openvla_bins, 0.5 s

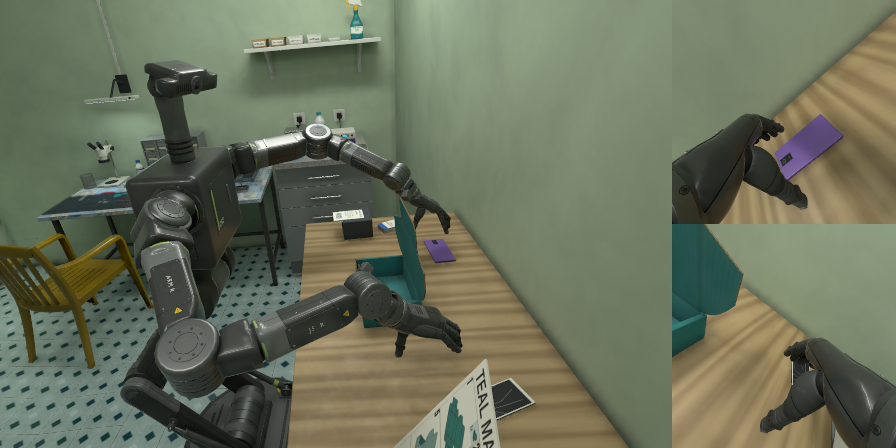R 188 255 816, 18 83 53, 97 -24 5, 96, tips 15 -11 123, 21 104 124, 4 104 126, -12 105 122, -27 100 105. L 317 22 1319, 9 90 44, -99 5 9, 96, tips 15 11 124, 21 -104 125, 4 -105 125, -13 -105 122, -27 -100 104. Base. Camera 1548, -8 -90 -44

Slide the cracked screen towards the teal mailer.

152 137 115 142 190 159 255 128 128 128 128 128 128 128 128 128 128 128 128 128 128 128 144 132 118 126 112 119 255 128 128 128 128 128 128 128 128 128 128 128 128 128 128 128 128 128 128
